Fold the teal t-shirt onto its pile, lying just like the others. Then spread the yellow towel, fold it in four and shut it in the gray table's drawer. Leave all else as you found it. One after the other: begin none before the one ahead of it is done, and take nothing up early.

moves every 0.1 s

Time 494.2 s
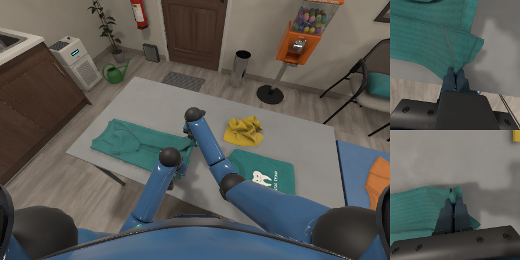C556 R499688364501599513594504466008e533643285 L480688316505599512594499466008e443654241 E500556

R490485503502500499500 L490485504502499500500
R490485504502500499500 L490485503502499500500
R491487503502500499500 L491487503502500499500
R492489502502500499500 L492489503
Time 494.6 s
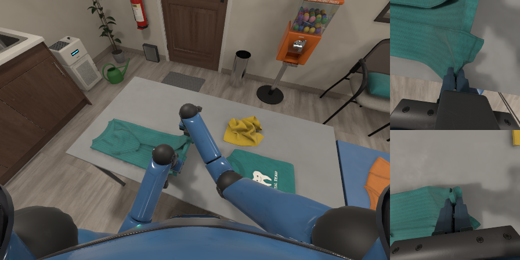C556 R495682365502599516594503466008e531641287 L476682318506599515594499466008e443654241 E500556

R493490502 L494491502501500500500
R496493502 L496493501
R498497501 L497496500
hold
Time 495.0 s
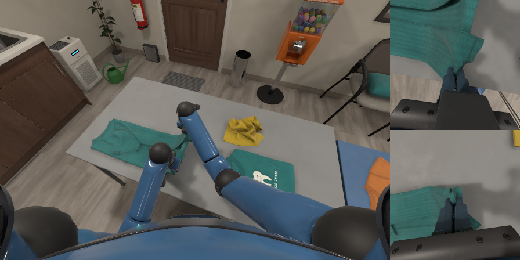C556 R493680366503599517594503467008e529640288 L474680318506599516594500466008e444654241 E500556

hold
L501500500
hold
hold
B501501500
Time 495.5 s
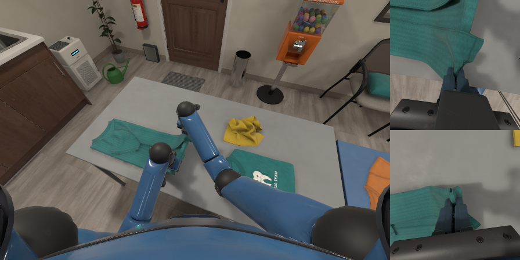C556 R493680366503599517594503467008e529640288 L475680319506599516594500466008e444654242 E500556

B503507500
B505516500
R498500501500500499500 B508525500
B512533500
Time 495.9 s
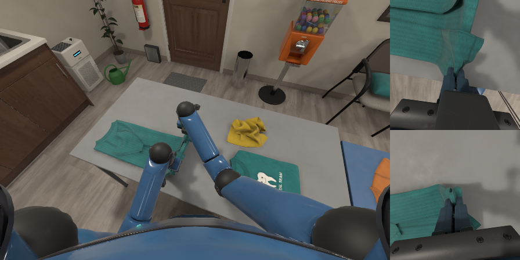C556 R492680366503599517594503466008e529640288 L474680319505599516594500466008e444654241 E500556

L496501501500500499500 B515541500
B517547500
B518552500
B520556500
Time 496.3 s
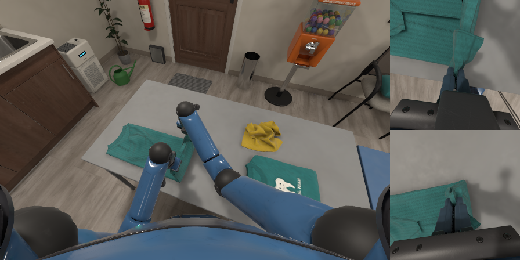C556 R493680366503599517594503466008e532640287 L474680319506599516594500466008e446654240 E500556

L499499499 B521560500
B522562500
B523563499
B523562499
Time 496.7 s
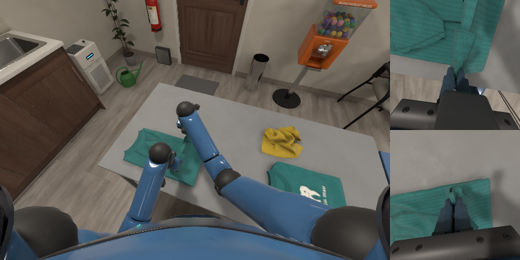C556 R493680366503599517594503466008e533640287 L475680319506598516594500466008e447654240 E500556

B522561500
L501500500 B520558500
B519554500
B518549500
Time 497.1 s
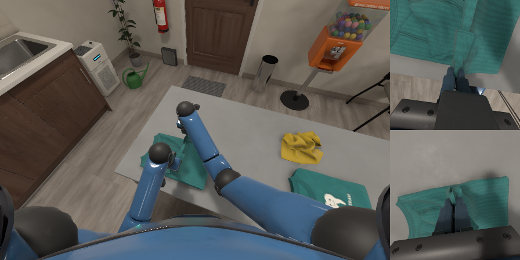C556 R493680366503599517594502466008e532640287 L475680319506599516594499466008e447654240 E500556

B515543500
B513537500
B510529500
B507520500
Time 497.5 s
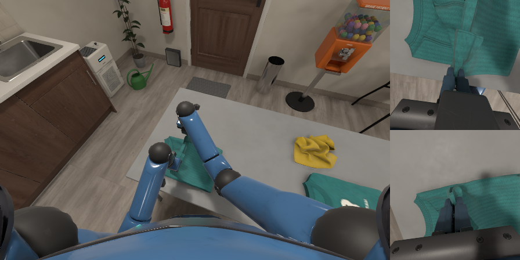C556 R493680366504599516594502466008e531640287 L475680318507599516594499466008e446654240 E500556

B504512500
hold
hold
hold
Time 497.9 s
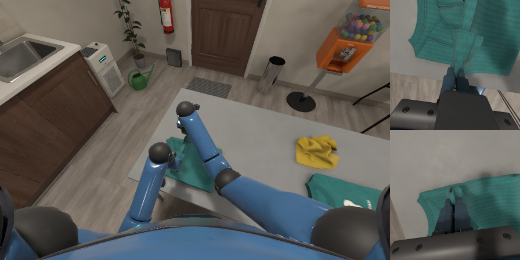C556 R493680366503599517594503466008e529640288 L474680319506599516594500466008e443654242 E500556

hold
hold
hold
hold
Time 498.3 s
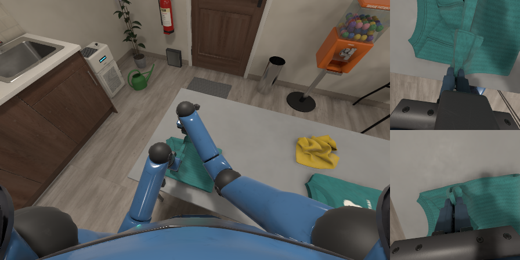C556 R493680366503599517594503466008e529640288 L475680319506599516594499466008e444654241 E500556

hold
hold
hold
hold
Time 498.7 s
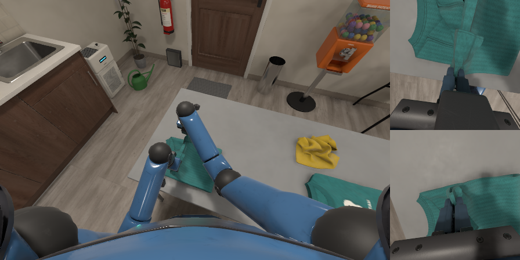C556 R493680366503599517594503466008e529640288 L474680319506599516594500466008e443654242 E500556

R501500499 L501500499 B500501500
R503500499 L503500499 B501503500
R505500498 L505500498 B502505500
R506499498 L506499498 B502506500
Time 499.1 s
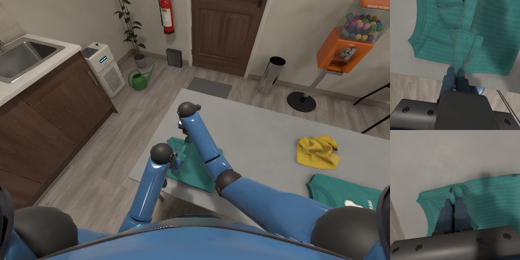C556 R494680365503599517594503466008e530640288 L476680318506599516594500466008e444654242 E500556

R507500498 L507500498 B503508500
R509500497 L509500497 B503510500
R511499497 L510500496 B504511500
R512500496 L511499495 B504512500
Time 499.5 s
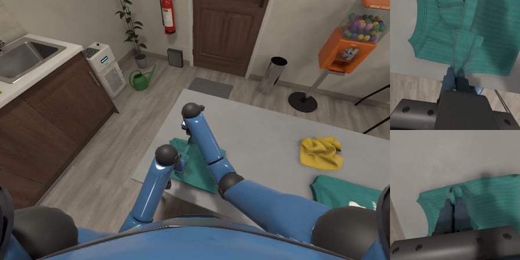C556 R499680364503599517594503466008e533642286 L481680317506599516594500466008e444654242 E500556

R512500495 L513499495 B504513500
R514500495 L514500496 B504513500
R514500495 L514500495 B505514500
R514499495 L515499495 B505514500
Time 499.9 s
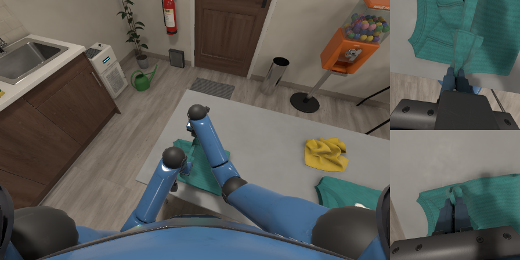C556 R505680362503599517594503467008e536644283 L487680314506599516594500466008e444654243 E500556

R515500495 L515499495 B505515500
R515500495 L515500495 B505515500
R514500495 L514500495 B505515500
R514500495 L514500495 B505514500
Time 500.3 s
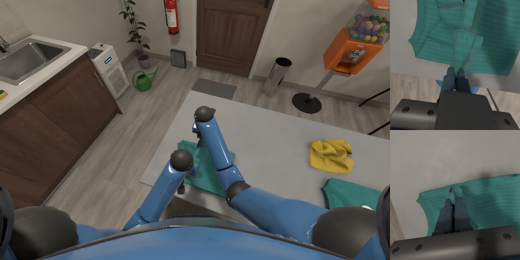C556 R512680359503599517594503466008e539646279 L493680312506599516594500466008e445654245 E500556

R514499496 L514500495 B505513500
R513500496 L513499495 B504513500
R512500496 L512499496 B504512500
R511500496 L511500496 B504511500
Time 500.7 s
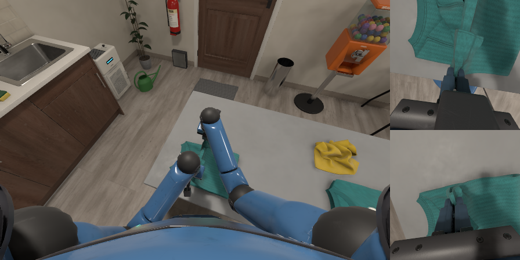C556 R517680358503599517594503466008e542648277 L499680310506599516594500466008e447654246 E500556

R509499496 L509500496 B503509500
R508500497 L508500497 B502508500
R507500498 L507499498 B502506500
R505499498 L505499498 B502505500
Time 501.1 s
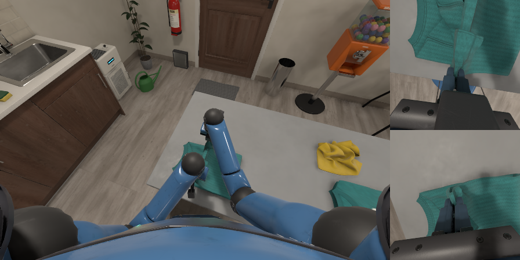C556 R521680357503599517594503466008e543649275 L502680309506599516594500466008e447654248 E500556

R504499499 L503499499 B501503500
R502500500 L502500500
hold
hold
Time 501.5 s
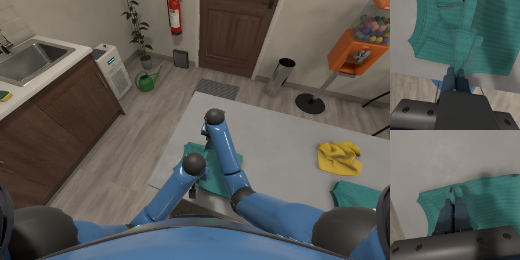C556 R521680356503599517594503466008e543649275 L503680309506599516594500466008e447654248 E500556

L500499499
hold
hold
R498501501 L498502501499500499500
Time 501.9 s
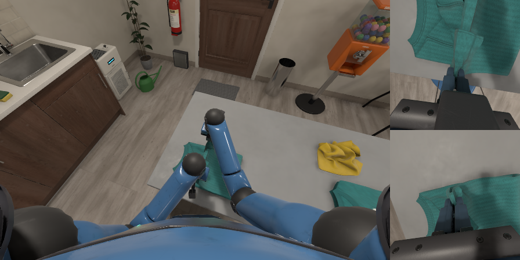C556 R521680356503599517594503466008e543649275 L503680309506599516594499466008e447654248 E500556

R496503501499500499500 L496504501499500498500
R494506502498500498500 L495505501498500497500
R492507503497500498500 L493506502498500496500
R491508503497500497500 L491509503497500495500
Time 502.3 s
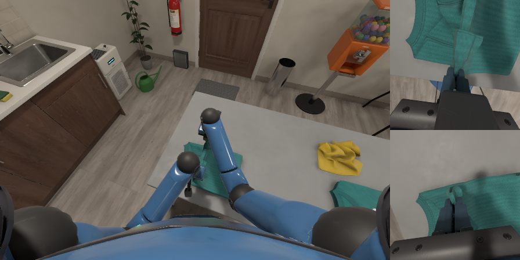C556 R518683357506599513594499466008e541648278 L500683310512598513594493466008e445654246 E500556

R490510503497500497500 L490510504497500495500
R489510504497500497500 L490510504497500495500
R490509504497500497500 L491510503497500495500
R490509504497500497500 L491510503497501495500
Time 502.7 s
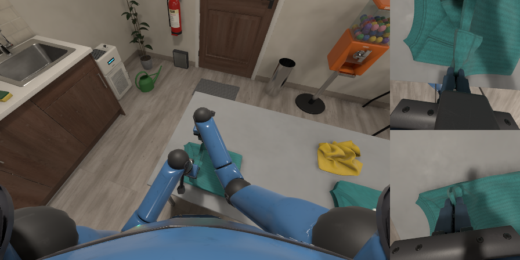C556 R514687359511599508594492466008e538645282 L496687311520598508593484466008e443654243 E500556

R490510503497500497500 L490509504497501495500
R490510503497500497500 L491510504496500494500
R491510503497501497500 L492511502495500494500
R492510503497501497500 L492511502495501494500
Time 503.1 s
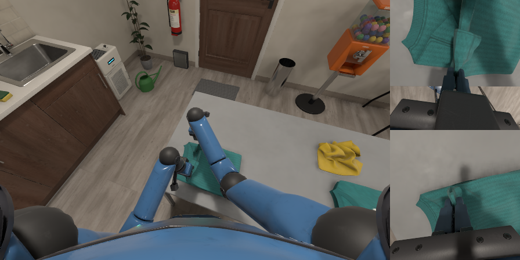C556 R509692361516599503593486466008e534642286 L492692313528596501591474467008e443654242 E500556

R492511503496500497500 L492511503495501494500
R492511503496500497500 L492511503495501494500
R493510503497500497500 L492511503495501493500
R493511503497500497500 L493510503495500493500
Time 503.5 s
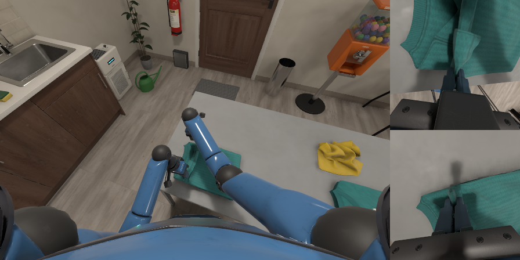C556 R506697362521598497592480467008e530638292 L489697314538592493587462468008e444654242 E500556

R493511503497500497500 L493510503495500494500
R493511502497500497500 L494512502495501494500
R494512502498500497500 L495513501495501494500
R495512502498500498500 L495512501496500495500
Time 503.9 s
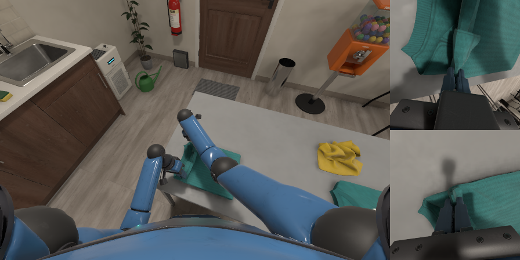C556 R503703363525596492591474468008e526633297 L486703315546587485582452470007e445654245 E500556

R496510501498500498500 L496510501497500496500
R497507501499500498500 L497507501498501497500
R498505500 L498505501499501498500
R499503500500500499500 L499503500499500499500
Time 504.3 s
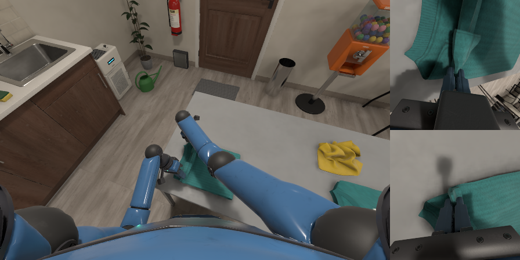C556 R502706363527596491590471468008e523629301 L485706316550585483580447471007e445654247 E500556

hold
R500499500
hold
hold
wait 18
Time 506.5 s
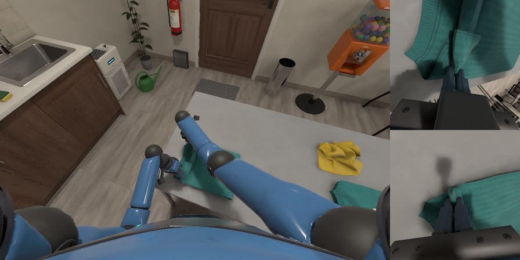C556 R502706363528596491590471468008e523628301 L485706316550585483580447472007e445654247 E500556

R500502500 L499502500
R499504501500500500505 L499503500500500500510
R497504501500500501500 L497503501500500501503
R495504501500500503521 L495503502501500503522
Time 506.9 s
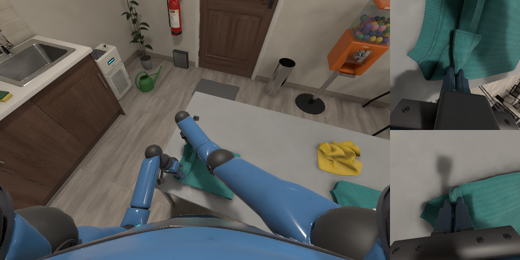C556 R501707364527596491591472468017e522627302 L484707316549586483581448472012e445654247 E500556

R492503503501500504500 L492501503502500505500
R489501504502500505510 L489499503502500506518
R488500504502500506500 L488499503502500506500
R488499503502500506504 L488499504502500505527
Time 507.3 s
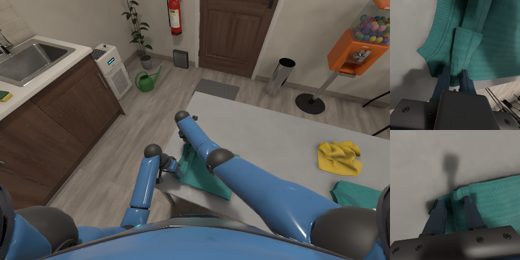C556 R497708365519598493592480468039e522627302 L479707318541590486585456470030e445654247 E500556

R488499504502500506500 L488499504502500505500
R488500504502500506500 L488499504502500505504
R489500504502500506500 L488500504501500505500
R488500504502500506503 L489499504501500505500
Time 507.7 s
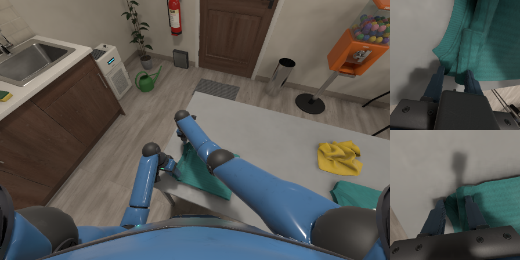C556 R491708367510599496594489467042e522627302 L474707320534593488588464469041e446654247 E500556

R488500504502500506500 L489499504502500506500
R488500504502500506500 L488499504502500506500
R489499503502500505500 L489499503502500506500
R490498503502500505503 L490498503502500506504
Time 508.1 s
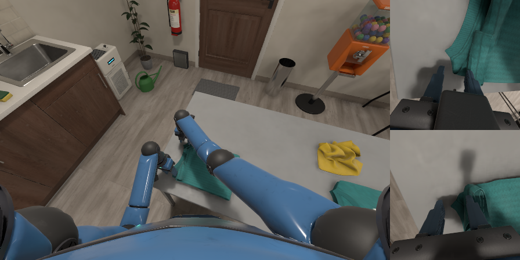C556 R486708369502600500594498467045e522627302 L469707321526596491591473468041e446654247 E500556

R495495501 L494495502502501505500
R500491500 L498491501502500505505
R502488499 L500490500502500505500
R502488498 L501490500502500505500
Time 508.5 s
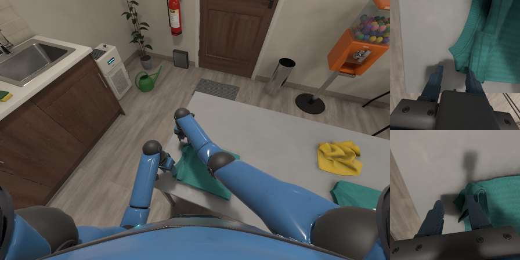C556 R486704369500600500594500467045e523629300 L468703322518598494592481467046e445654247 E500556

R501489498 L500490499501500505500
R501489499500500500504 L500490499501500504503
R501488499 L500490500502500504500
R502489499500500500505 L500490500502500505500
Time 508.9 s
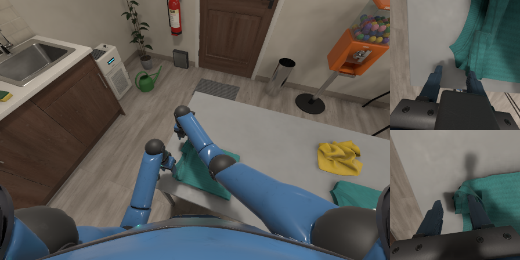C556 R486699368500600500594500467050e524631298 L468698322511599497594488467049e446654247 E500556

R502490499 L500490500501500505500
R501491499 L500491500501500504500
R501493499 L501494500501500503500
R500495499 L500496500
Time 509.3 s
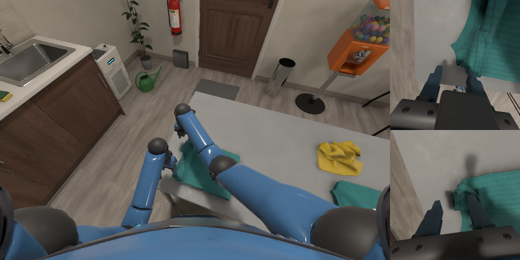C556 R487695368500600500594500467050e525632298 L468695322506600498594494467049e446654247 E500556

L500497500500500501500
R500499500 L500499500
hold
hold
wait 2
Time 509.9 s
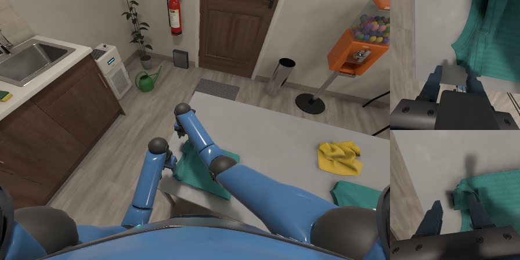C556 R487695368500600500594500467050e525632298 L468695322505600498594495467049e446654248 E500556

R502500498500500500497 L503500499501500501500
R505501497500500501491 L507501499501500502492
R508502495501500502500 L511502498501500502500
R511502494501500503484 L514502497501500503485
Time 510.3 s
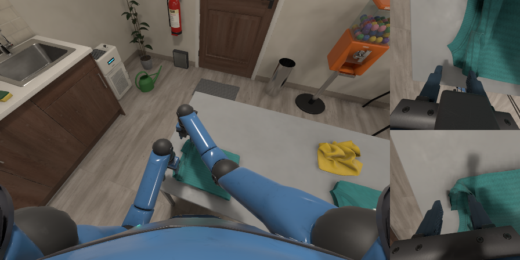C556 R489695366498600501594502467042e527634295 L471695321502600500594498467049e446654247 E500556

R513502493501500503500 L516502496501500504500
R514502492501500503491 L517502497502500505479
R513503492501500503500 L518502497502500505500
R513503493501500503493 L518502497501500504493
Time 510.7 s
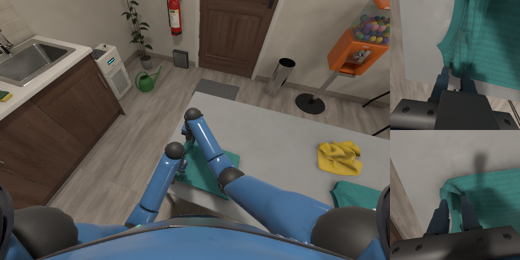C556 R495696363493600503594508467019e532640290 L479697320494600502594506467020e446654249 E500556

R514503493501500503500 L518503497501500504500
R514504492501500504493 L517504496502500505493
R514507492501500505500 L516506496502500506500
R514508492502500506496 L516508496502500506496
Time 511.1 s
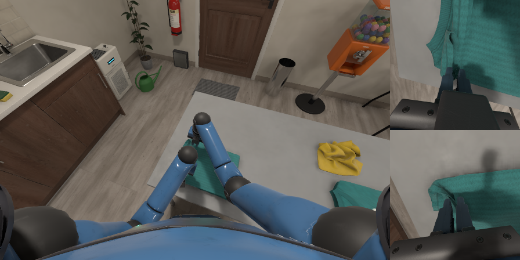C556 R501699360486599505593515467006e538644283 L487699318486599505593515467006e449654251 E500556

R513509492502500506500 L515509496502500506500
R513509493502500506495 L515509496502500506494
R513510493502500506500 L514510496502500505500
R510511494502500505500 L511511497502500504500
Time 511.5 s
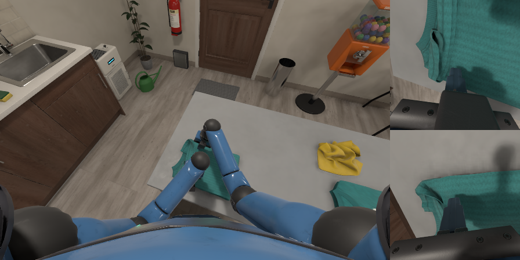C556 R507703356477597508592524468000e543648276 L493704316477597508592524468000e452654253 E500556

R505513497 L506513498
R501515499 L501514500500500501500
R499512501 L499512501
R499508501 L499508500
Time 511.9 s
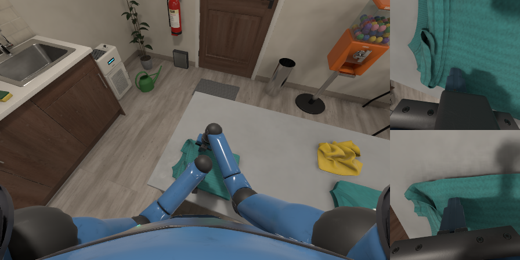C556 R508709356476597509591525468000e545649274 L494709316475597508591526468000e453654254 E500556

R500504500 L499504500
hold
hold
hold
L500500500
